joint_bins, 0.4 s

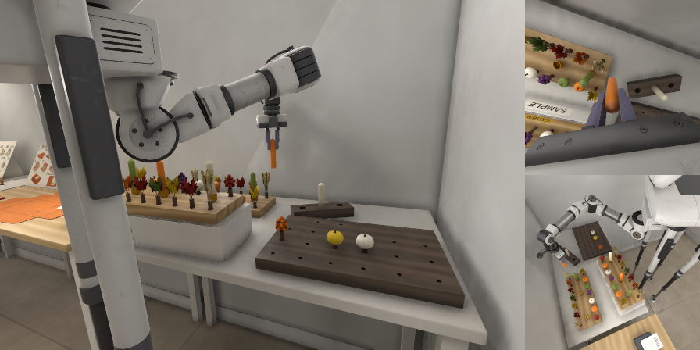R joints 24 110 -93 86 -70 88 7, 767 192 253, 0 0 -100, 81 -59 0, 21. Torso joints 675. Base. Camera 49 -531 382, 65 72 -23, 73 -68 -5

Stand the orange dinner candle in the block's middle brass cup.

100 130 139 137 129 135 169 36 128 128 128 128
